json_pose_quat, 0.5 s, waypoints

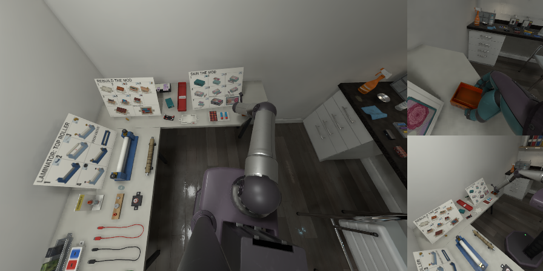R 762 -77 846, 49 6 -87, 12 -99 0, 37, tips 15 10 124, 15 80 126, 6 44 68, -10 40 60, -21 40 54. Base. Camera 6 163 1771, 44 7 -89, 16 -99 0
{"arm": {"position": [0.762, -0.077, 0.846], "rotation": [0.014, -0.964, -0.059, -0.257], "gripper": 0.037, "thumb": [0.015, 0.010, 0.124], "index": [0.015, 0.080, 0.126], "middle": [0.006, 0.044, 0.068], "ring": [-0.010, 0.040, 0.060], "little": [-0.021, 0.040, 0.054]}, "base": [0.000, 0.000, 0.000]}

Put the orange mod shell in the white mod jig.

{"arm": {"position": [0.762, -0.077, 0.870], "gripper": 0.022, "thumb": [0.016, 0.025, 0.123], "index": [0.016, 0.067, 0.124], "middle": [0.006, 0.044, 0.063], "ring": [-0.010, 0.041, 0.057], "little": [-0.021, 0.041, 0.051]}}
